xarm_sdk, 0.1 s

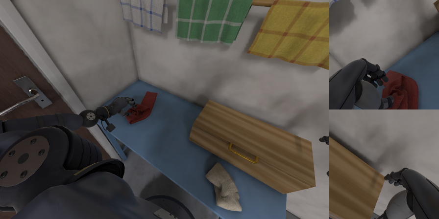R 500 -259 233, 0 0 -100, 100 0 0, 96, tips 15 -12 123, 21 106 124, 4 106 125, -13 107 122, -28 104 102. L 385 455 76, 54 -3 -84, -84 4 -54, 31, tips 15 -24 124, 21 -70 125, 4 -70 125, -12 -70 122, -28 -72 109. Base. Head 35 48. Camera 115 46 585, 55 38 -74, 57 -82 0
right.set_servo_cartesian([499.5, -258.8, 232.8, -180.0, 0.0, 90.0])
right.set_gripper_position(850)
right.move_thumb(14.9, -12.0, 123.1)
right.move_index(21.1, 105.6, 124.2)
right.move_middle(3.9, 106.3, 125.3)
right.move_ring(-12.5, 106.7, 121.6)
right.move_little(-28.2, 104.4, 102.2)
left.set_servo_cartesian([385.0, 455.0, 75.8, -147.1, -0.1, -92.7])
left.set_gripper_position(272)
left.move_thumb(15.0, -23.8, 124.3)
left.move_index(21.2, -69.6, 125.2)
left.move_middle(3.8, -69.5, 125.2)
left.move_ring(-12.5, -69.7, 122.1)
left.move_little(-27.9, -71.7, 109.3)
base.move(0.0, 0.0, 0.0)
head.move(35.0, 48.0)

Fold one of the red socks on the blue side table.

right.set_servo_cartesian([499.5, -259.5, 232.7, -180.0, 0.0, 90.0])
left.set_servo_cartesian([387.9, 452.3, 80.2, -152.2, -0.4, -90.9])
left.move_thumb(15.1, -23.4, 124.2)
left.move_index(20.9, -69.9, 125.4)
left.move_middle(3.8, -70.1, 125.2)
left.move_ring(-12.7, -69.4, 122.1)
left.move_little(-27.8, -71.9, 109.3)
base.move(0.1, 0.0, 0.0)
